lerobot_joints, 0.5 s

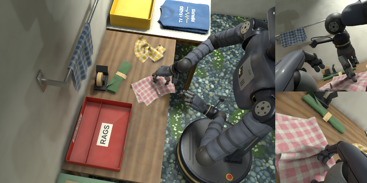R joints 20 33 -48 116 3 -88 68, 469 -165 795, 0 0 -100, 96 -28 0, 47, tips 15 16 124, 24 77 125, 6 78 125, -10 40 66, -21 40 59. L joints 38 21 -121 108 -75 -93 119, 342 -46 849, 76 -45 -46, -50 4 -87, 47, tips 15 -16 124, 23 -78 125, 6 -78 125, -10 -40 66, -21 -39 60. Torso joints 709. Base. Camera 554 766 2099, 3 -54 -84, -99 -11 3
{"right_j1.pos": 19.6, "right_j2.pos": 33.3, "right_j3.pos": -48.2, "right_j4.pos": 115.7, "right_j5.pos": 2.8, "right_j6.pos": -87.7, "right_j7.pos": 67.8, "right_grip.pos": 48, "right_thumb_x.pos": 15.0, "right_thumb_y.pos": 16.3, "right_thumb_z.pos": 124.2, "right_index_x.pos": 23.9, "right_index_y.pos": 77.4, "right_index_z.pos": 125.2, "right_middle_x.pos": 6.4, "right_middle_y.pos": 78.3, "right_middle_z.pos": 125.2, "right_ring_x.pos": -9.8, "right_ring_y.pos": 39.8, "right_ring_z.pos": 66.3, "right_little_x.pos": -21.4, "right_little_y.pos": 39.5, "right_little_z.pos": 59.1, "left_j1.pos": 38.0, "left_j2.pos": 21.4, "left_j3.pos": -120.5, "left_j4.pos": 108.5, "left_j5.pos": -74.6, "left_j6.pos": -93.0, "left_j7.pos": 118.8, "left_grip.pos": 49, "left_thumb_x.pos": 15.3, "left_thumb_y.pos": -15.8, "left_thumb_z.pos": 124.2, "left_index_x.pos": 23.3, "left_index_y.pos": -77.6, "left_index_z.pos": 125.3, "left_middle_x.pos": 6.3, "left_middle_y.pos": -77.9, "left_middle_z.pos": 125.3, "left_ring_x.pos": -10.1, "left_ring_y.pos": -39.9, "left_ring_z.pos": 66.3, "left_little_x.pos": -21.0, "left_little_y.pos": -38.9, "left_little_z.pos": 59.7, "t1.pos": 708.6, "forward.pos": 0.0, "left.pos": 0.0, "turn_left.pos": 0.0}

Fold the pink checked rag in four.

{"right_j1.pos": 17.9, "right_j2.pos": 26.7, "right_j3.pos": -48.6, "right_j4.pos": 114.9, "right_j5.pos": -4.7, "right_j6.pos": -98.0, "right_j7.pos": 76.2, "right_grip.pos": 49, "right_thumb_x.pos": 15.2, "right_thumb_y.pos": 15.4, "right_thumb_z.pos": 124.3, "right_index_x.pos": 23.5, "right_index_y.pos": 77.1, "right_index_z.pos": 125.2, "right_middle_x.pos": 5.5, "right_middle_y.pos": 76.3, "right_middle_z.pos": 125.2, "right_ring_x.pos": -9.8, "right_ring_y.pos": 39.9, "right_ring_z.pos": 66.5, "right_little_x.pos": -21.2, "right_little_y.pos": 39.5, "right_little_z.pos": 59.2, "left_j1.pos": 38.0, "left_j2.pos": 21.4, "left_j3.pos": -120.5, "left_j4.pos": 108.5, "left_j5.pos": -74.6, "left_j6.pos": -93.0, "left_j7.pos": 118.8, "left_grip.pos": 49, "left_thumb_x.pos": 15.3, "left_thumb_y.pos": -16.1, "left_thumb_z.pos": 124.2, "left_index_x.pos": 23.4, "left_index_y.pos": -78.2, "left_index_z.pos": 125.2, "left_middle_x.pos": 6.4, "left_middle_y.pos": -78.0, "left_middle_z.pos": 125.3, "left_ring_x.pos": -10.2, "left_ring_y.pos": -39.9, "left_ring_z.pos": 66.5, "left_little_x.pos": -20.7, "left_little_y.pos": -39.0, "left_little_z.pos": 59.8, "t1.pos": 708.3, "forward.pos": 0.0, "left.pos": 0.0, "turn_left.pos": 0.0}
